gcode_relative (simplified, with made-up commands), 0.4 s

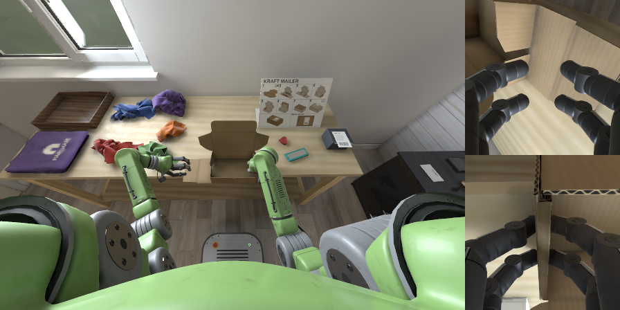R 481 -127 855, 34 0 -94, -1 100 0, 2, tips 18 -9 145, 18 10 146, -18 9 145, -18 -9 145. L 460 232 893, 17 -70 -70, -16 68 -72, 28, tips 19 23 145, 18 -21 145, -18 -21 145, -18 20 145. Base. Head 0 58. Camera 100 1 1596, 53 0 -85, -1 -100 0

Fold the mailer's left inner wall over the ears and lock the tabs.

T1 G91 G1 X0.0 Y0.0 Z0.0 A0.0 B0.0 C0.0 S0.0
T2 G91 G1 X-39.0 Y44.4 Z-36.9 A-3.8 B-0.9 C1.3 S35.9
T2 M100 (thumb) 0.0 3.8 1.6
T2 M100 (index) 0.0 -5.6 2.5
T2 M100 (middle) 0.0 -5.6 2.5
T2 M100 (ring) 0.0 6.3 2.5
